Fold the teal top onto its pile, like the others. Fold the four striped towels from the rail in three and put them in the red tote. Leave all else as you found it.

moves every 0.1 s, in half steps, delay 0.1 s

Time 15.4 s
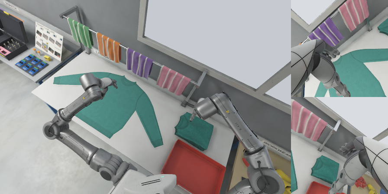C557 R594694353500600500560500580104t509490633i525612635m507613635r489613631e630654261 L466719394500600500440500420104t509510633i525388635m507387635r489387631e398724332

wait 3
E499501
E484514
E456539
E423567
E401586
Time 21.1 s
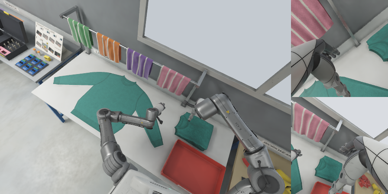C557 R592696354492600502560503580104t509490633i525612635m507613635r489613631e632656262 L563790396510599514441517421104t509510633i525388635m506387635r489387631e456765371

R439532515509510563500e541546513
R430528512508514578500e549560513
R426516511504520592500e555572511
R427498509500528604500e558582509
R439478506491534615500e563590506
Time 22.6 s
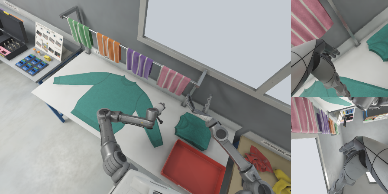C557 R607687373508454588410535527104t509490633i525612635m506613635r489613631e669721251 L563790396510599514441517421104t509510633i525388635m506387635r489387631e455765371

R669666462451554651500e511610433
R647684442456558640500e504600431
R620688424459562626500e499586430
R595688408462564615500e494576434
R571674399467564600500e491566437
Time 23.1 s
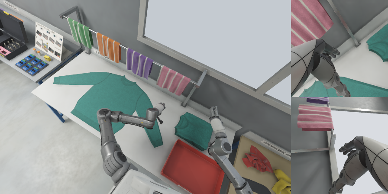C557 R651735361554547570453448571104t509490633i525612635m506613635r489613631e672748232 L563789396510599514441517421104t509510633i525388635m506387635r489387631e455765371

R551658396468562585500e490554442
R534638397472558571500e489542451
R522616404474554558500
R512594413475546545500
R505572428480538533500
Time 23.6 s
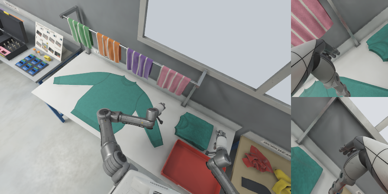C557 R662776334525592529535463586104t509490633i525612635m506613635r489613631e670762216 L563790396510599514441517421104t509510633i525388635m506387635r489387631e456765371

R502552444485528524500
R500532462490518514500
R499516479494510506500
hold
hold
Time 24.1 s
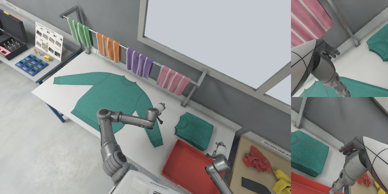C557 R663789320510598515559482579104t509490633i525612635m506613635r489613631e668765210 L563789396510599514441517421104t509510633i525388635m506387635r489387631e456765371

hold
hold
hold
R497496497
hold
hold
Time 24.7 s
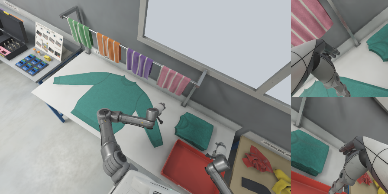C557 R662789320510598514559483578104t509490633i525612635m506613635r489613631e668765210 L563790396510599514441517421104t509510633i525388635m506387635r489387631e456765371

hold
E494491
E476468
E455439
E439419
E439419
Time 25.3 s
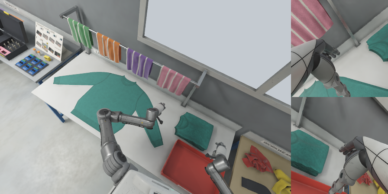C557 R662789320510598514559483579104t509490633i525612635m506613635r489613631e668765210 L563790396510599514441517421104t509510633i525388635m506387635r489387631e456765371

E456441
hold
hold
hold
hold
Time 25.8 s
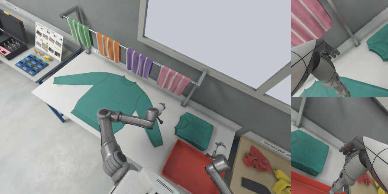C557 R662789320510598514559483579104t509490633i525612635m506613635r489613631e668765210 L563790396510599514441517421104t509510633i525388635m506387635r489387631e456765371

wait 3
B500502500
B500507500
B500514501
B500521501
B499527501
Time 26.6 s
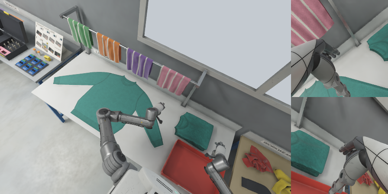C557 R661790322510598514559483579104t509490633i525612635m506613635r489613631e666765212 L561789397510599514441517421104t509510633i525388635m507387635r489387631e453765372

B499533502
B499539502
B499544502
B499550502
B499554503
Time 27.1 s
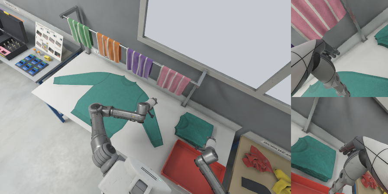C557 R645789333510598514559483579104t509490633i525612635m506613635r489613631e651765224 L545789408510599514441517421104t509510633i525388635m506387635r489387631e437765383

B499558503
B499563503
B499567504
B498569504
B498571504
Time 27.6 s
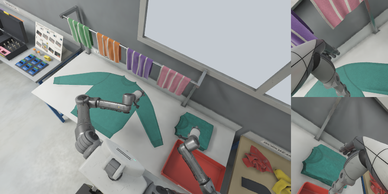C557 R618789354510598514558483580104t509490633i525612635m506613635r489613631e625765244 L517789427510599514442517420104t509510633i525388635m506387635r489387631e410765400

B498573503
B499574504
R499498498 B499575504
B498575504
B498575504
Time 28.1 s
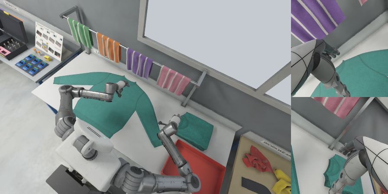C557 R584789378510598514557483580104t509490633i525612635m506613635r489613631e593765268 L482789450509599514443517419104t509510633i525388635m506387635r489387631e376765421

B499573504
B499571503
B498569503
B498567503
B499564503
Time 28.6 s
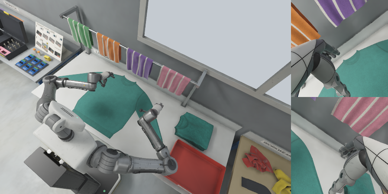C557 R550789401510598514556483581104t509490633i525612635m506613635r489613631e561765291 L448790472509599514444517419104t509510633i525388635m506387635r489387631e342765442

B499560503
B499555503
B499551503
B499547503
B499540502
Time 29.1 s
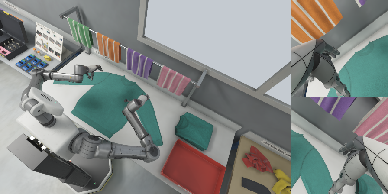C557 R523789419510598514555483582104t509490633i525612635m506613635r489613631e535765309 L419790489509599514445517418104t509510633i525388635m506387635r489387631e314765458

B499534502
B499529501
B500523501
B500516501
B500509501
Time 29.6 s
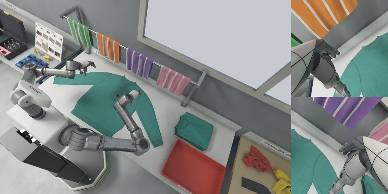C557 R508789429510598514554483582104t509490633i525612635m506613635r489613631e521765320 L404790499509599514446517418104t509510633i525388635m506387635r489387631e298765467

hold
hold
hold
hold
hold
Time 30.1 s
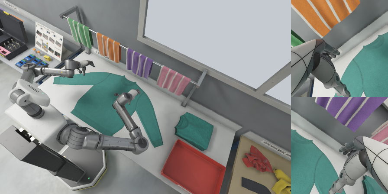C557 R506789431509598515554483582104t509490633i525612635m506613635r489613631e519765321 L402789500509599515446517418104t509510633i525388635m506387635r489387631e296765468

hold
R499504498 L499504498
R501514497e499518503 L501514497e503518501
R501530497e500534504 L501528497e504534502
R499544498e500546504 L499542498e503546501
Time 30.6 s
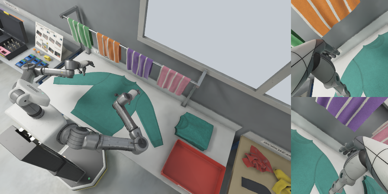C557 R506791431510598515554482582104t509490633i525612635m506613635r489613631e518767321 L402791500509599515446517418104t509510633i525388635m506387635r489387631e296767468

R499552498e498550501 L497552499e502550499
R497554499e497552502 L499554498e501552497
R498546497e497548502 L498546497e502546499
R498540497e499542503 L498540497e503542501
R499536498e500540504 L498538497e504542502
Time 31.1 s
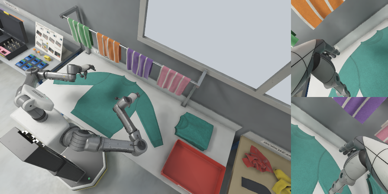C557 R506804431510598514554483582104t509490633i525612635m506613635r489613631e518779321 L402804500509599514446517418104t509510633i525388635m506387635r489387631e296779467

R499538498e500542504 L499540498e504544502
R499540498e499544503 L499540498e504544502
R499542498e499544503 L499540498e503544501
R499538498e499542503 L499538498e504542502
R499528498e503536505 L499528498e505536504
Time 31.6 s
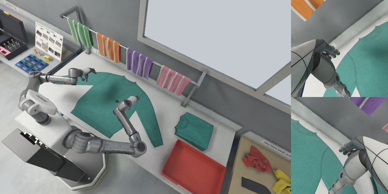C557 R506815431510598515554483582104t509490633i525612635m506613635r489613631e518790321 L402815500509599514446517418104t509510633i525388635m506387635r489387631e296790467

R499514498e503522505 L499514498e503522505
hold
hold
hold
hold
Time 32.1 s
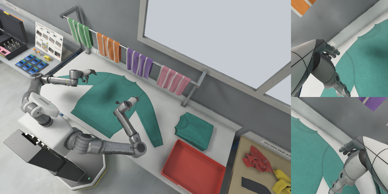C557 R506819431510598515554483582104t509490633i525612635m506613635r489613631e519795321 L402819500509599515446517418104t509510633i525388635m506387635r489387631e296795468

R505508516498500501500t500501500i500499500m500499500r500499500 L510508512498500501500t500499500i500501500m500501500r500501500
R513516532t501504501i500496501m500496500r500496500 L519516526t501496501i500504501m500504500r500504500
R519522545497500502500t500506501m500497500r500495500 L527524535497500502500t500494501m500503500r500505500
R521526548497500502500t500518503i500490502m500494500r500494500 L530526540497500502500t500482503i500510502m500506500r500506500
R522528553497498502500t500502500i500498500m500498500r500498500 L532526543497500502500t500498500i500503500m500502500r500502500
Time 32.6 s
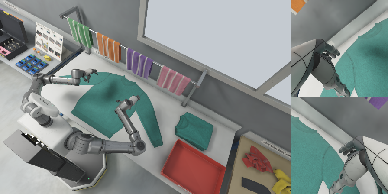C557 R508822437508599513554485583100t509494634i525609636m506610635r489610631e518797326 L405823504508599513446515417099t509506634i525391636m506390635r489390631e301796469

R524530556497498502500t500501499i500498499m500495500r500497500 L534528545497498502500t500500499i500502499m500505500r500503500
R525530562497500502500i500500499m500495500r500496500 L538530549497498502500t500504498i500500499m500505500r500504500
R527532564497500502500t500501499i500497499m500495500r500495500 L541534552497498502500t500499499i500503499m500505500r500505500
R528532565497500502500t501503500i500496500m500495500r500495500 L541534552497500502500t501496500i500504500m500504500r500505500
R528532565498500501500t501504500i500496500m500495500r500495500e482500564 L541532552497500502500t500491501i500505501m500503500r500506500e558500508
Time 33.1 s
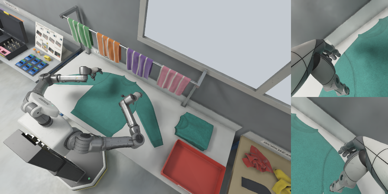C557 R515831452505600508554490584088t510499634i525603636m506603635r489603631e515799340 L415831517505600508446509416087t510501634i525397636m506398635r489397631e313799471

R526532566498500501500i500498500m500499500r500496500 L541532552t501476500i499513501m500508500e560498509
R527532564497498502500t500513501i500493501m500497500r500495500 L541530552497498499500t500499500i500503500m500502500r500502500
R525532562497498502500t500501500i500499500m500499500r500499500 L538530552496498500500t500502499i500500499m500504500r500503500
R526530559498500501500t500502500i500497500m500495500r500496500 L536530548497500502500t499506499i501500499m500503500r500504500
R524528556498500501500t500500499i500498499m500495500r500496500 L534528545498500501500t500499500m500505500r500505500
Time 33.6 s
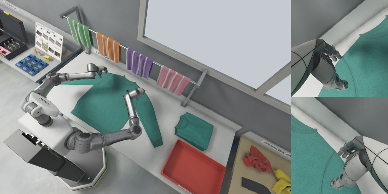C557 R523840470502600503553496585072t512509635i525596636m506598635r489597631e510798357 L426840532502600503446504416071t512491634i524405636m506403635r489403631e329798473

R522524553498500501500i500496500m500495500r500495500 L531524542498498501500t500495500m500502500r500505500
R517520546498500501500t501503500i500496500m500495500r500496500 L528522537t501480498i499510500m500506499r500504500
R516518540t501505500i500495500m500495500r500495500 L525520532501500502500t500499500i500503500m500503500r500502500
R513516532500500500500i500495500m500495500r500496500 L521516525500500500500t500501500i500504500m500505500r500504500
R511512524t501504500i500495500r500497500 L516510518500500500500t499505500
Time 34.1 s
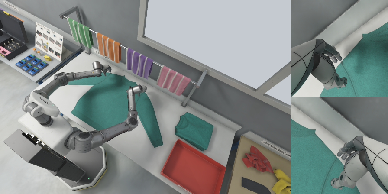C557 R528848484500600500553500585064t512510634i525592635m506590635r489590631e502796373 L435848543500600500447500415052t514480634i525413635m506411635r489409631e345796473

R506504513t500509500i500495500m500497500 L508502509
Rt501522497i499488499m500493499 L501500502
Rt500501500i500499500m500499500
Rt499493500i500503500m500502500
Rt498488501
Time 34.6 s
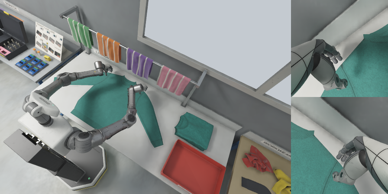C557 R530849487500600500553500585039t515527633i524581635m506583635r489587631e499795378 L437850546500600500447500415055t513485634i525413635m506413635r489413631e350796472

hold
L500496496
hold
L497496495
hold
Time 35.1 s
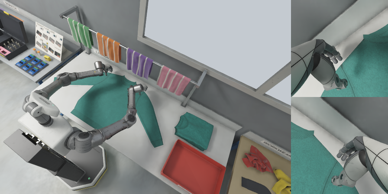C557 R530849487500600501553500585055t513515634i524586635m506587635r489587631e499795378 L437849546500600500447500415055t513485634i525413635m506413635r489413631e350796472

hold
hold
R499512498 L499512498
R499526498 L499526498498498501500
R499532498497500499500 L499532498
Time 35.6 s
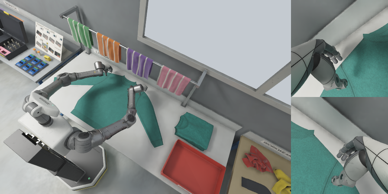C557 R530851487500600500553500585055t513515634i524586635m506587635r489587631e498795378 L437851545500600500447500415055t513485634i525413635m506413635r489413631e350796472

R499526498 L499526498
R499514498 L498514497
hold
hold
hold
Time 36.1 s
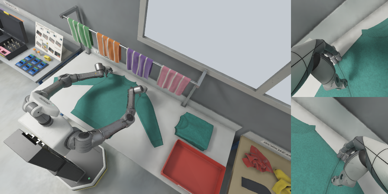C557 R531856488500600499553501585055t513515634i524586635m506587635r489587631e496797380 L437856546500600499447499415055t513485634i525413635m506413635r489413631e352798471

R498498497
R496500498 L501502497
R498504497 L500504496
R498506497 L498504497
R498504497 L498504497
R498504497 L499506498
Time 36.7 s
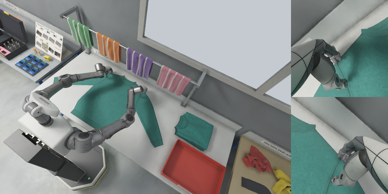C557 R531858487500600499553501585055t513515634i524586635m506587635r489587631e495798380 L437857545500600500447499415055t513485634i525413635m506413635r489413631e352799470

R498504497 L499506498
R498504497 L498506497
R496504498 L498506497
R496504498 L498506497
R499504498 L498504497
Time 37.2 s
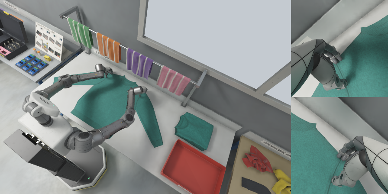C557 R530859487500600499553501585055t513515634i524586635m506587635r489587631e495798380 L437860546500600500447499415055t513485634i525413635m506413635r489413631e353800470

R501506497 L500506496
R498504497 L500506496
R498504497 L498506497
R498504497t500502500i500498500m500499500r500498500 L498508497t500499500i500502500m500501500r500502500
R498504497t500506500r500495500 Lt500493500i500504500r500505500
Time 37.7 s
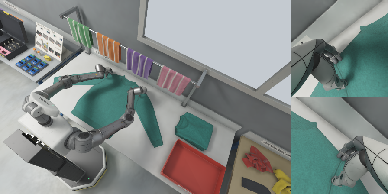C557 R530861488500600499553500585055t513515634i524586635m506587635r489587631e494799381 L437861545500600500447500415055t513485634i525413635m506413635r489413631e353800469

Rt501516498i500492499m500496499r500494500 Lt501478497i499512499m500506499r500505500
R498506497t502526495i499487498m500493499 L498508497t503465491i499520496m500510498r500504500
R499506498t502524495i499487498m500492499r500497500 Lt503469491i499519496m500511498r500504500
Rt500511498i500492499r500495500 L499508498t500487496i499510498m500508499r500507500
R500504496t499500501i500497501m500496501r500493500 Lt497504503i500502501m500504501r500509500
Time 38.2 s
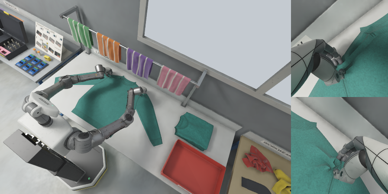C557 R530861488500600500553500585024t517537631i524575634m506580634r489581631e493799381 L437861545500600500447500415011t518454627i524431632m506423633r489419631e354801469

R498504494t498495502i501500501r500493500 L497506495t497511505i500498502r500508500
R498506494t498494502 L495506496t497511505i501497502m500501502r500506500
Rt498495502m500499501r500496500 Lt498508503i501497502r500505500
Lt498505502i501497502r500503500
Rt499494501i500502501m500501501r500501500 Lt498507502i501494502m500497502r500498500
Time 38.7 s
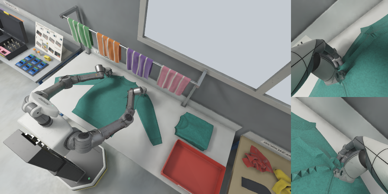C557 R531861488501600500553500585023t516535632i525573634m506576634r489573631e493799381 L437861546500600500447500415015t517462632i524433633m506428634r489430631e354801469

Rt498489501i500506501m500504500r500507500 Lt498513502i501489502m500493502r500491500
Rt498486501i500508501m500506500r500510500 Lt497516501i501486501m500490501r500488500
Rt498488501i500508501m500506501r500508500 Lt497515501i500487501m500490501r500490500
Rt498490501i501507501m500505501 L496508498t498512501i500490501m500492501
Rt499492501i501506501 Lt498512501i500491501m500493501
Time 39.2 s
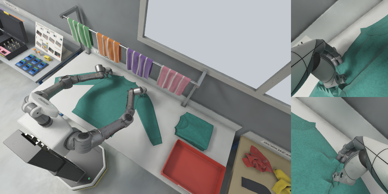C557 R530861488500600500553500585039t514524633i524578635m506580635r489581631e493799381 L437861545500600500447500415034t515473633i525424634m506422634r489420631e354800469

R498508497 Lt498511501i501491501m500494501
R498506497t500500501i501500500m500499500r500498500 Lt499504501i501497501m500499501r500502500
Rt501506500i500497500m500499500r500496500 L499508498t500495500i500501500m500501500r500505500
Rt502519496i499490498m500495499r500495500 Lt501483497i500508499m500505499r500506500
Rt503532491i498483496m500492498r500496500 L498508497t502473493i499514497m500507498
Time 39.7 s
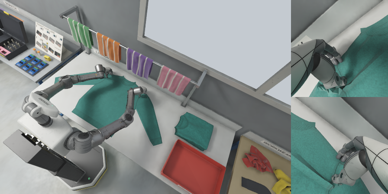C557 R530861488500600500553500585046t513519635i525581635m506581635r489580631e493799381 L437861545500600500447500415041t514477634i525421635m506419635r489420631e354800469

Rt504535488i498480495m500489497r500496500 L496506498t503469490i499517496m500509498r500503500
Rt501522491m500491498r500496500 Lt501478492i499514497m500509499r500504500
Rt499505499i500494499m500495500r500494500 Lt499494498i500506499r500505500
R498502494t497496503i500498501m500499502r500494500 L497504495t497504503i500502501m500502501r500506500
Rt497493504i500499501r500495500 Lt497507504i500500501r500505500
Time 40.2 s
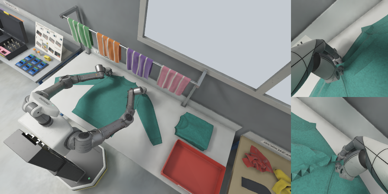C557 R530862488500600500553500585001t519550627i524565632m506569632r489573631e493799381 L437861546500600500447500415001t519450627i524435633m506430633r489427631e354801469

R500506496t497492504r500495500 Lt497508504i500499501m500500501r500504500
Rt498493503i501501501m500500501 Lt498507503m500500501r500504500
Rt498494502i501502501r500497500 L498508497t498506502i500498501
Rm500501501 Lm500500501
Rt498494501i500504501m500502501r500501500 Lt498507501i501496501m500498501r500498500
